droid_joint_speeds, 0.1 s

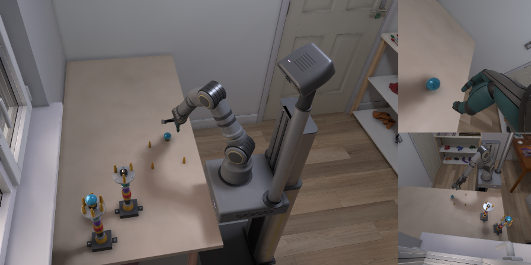R joints 37 27 -18 122 -69 21 115, 249 -379 122, 0 0 -100, -22 -97 0, 16, tips 13 19 104, 13 60 105, 6 36 62. Torso joints 573. Base. Camera 485 979 1453, -18 -69 -70, -98 20 5

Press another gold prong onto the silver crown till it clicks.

[0.01, 0.01, 0.01, -0.01, 0.01, 0.00, -0.02, 0.80, 0.000, 0.000, 0.000, 0.000, 0.000, 0.000, 0.000, 0.000, 0.000, 0.000, -0.015, 0.265, 0.00]
